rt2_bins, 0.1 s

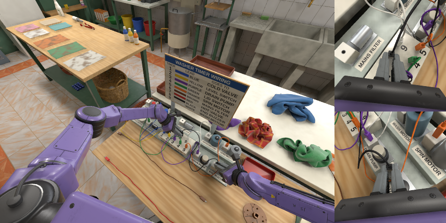R 456 -138 71, 49 49 -72, 72 -70 1, 12. L 581 99 73, 7 -64 -77, -99 -10 0, 12. Base. Camera 119 25 802, 62 21 -76, 32 -95 0

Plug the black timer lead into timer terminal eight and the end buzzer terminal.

0 128 128 126 128 128 128 255 128 128 125 128 128 128 255 128 128 128
